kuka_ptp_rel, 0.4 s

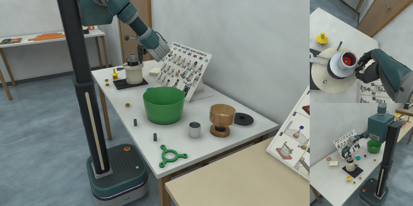R joints 37 11 -80 104 30 -62 14, 333 206 908, -1 -1 -100, 32 95 -1, 25, tips 15 27 124, 24 67 126, 7 66 125, -10 40 61, -21 39 56. Torso joints 843. Base. Camera -179 -1136 1333, 36 80 -48, 90 -43 -4

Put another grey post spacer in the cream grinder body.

PTP_REL {A1 1.26, A2 0.05, A3 1.27, A4 3.15, A5 0.94, A6 -3.45, A7 1.37}
GRIP(28.0)
SET_thumb({thumb_x 0.0, thumb_y -2.1, thumb_z 0.0})
SET_index({index_x 0.1, index_y 1.9, index_z -1.0})
SET_middle({middle_x 0.0, middle_y 2.9, middle_z 0.0})
SET_ring({ring_x 0.2, ring_y 0.0, ring_z 2.7})
SET_little({little_x -0.4, little_y -0.1, little_z 2.3})
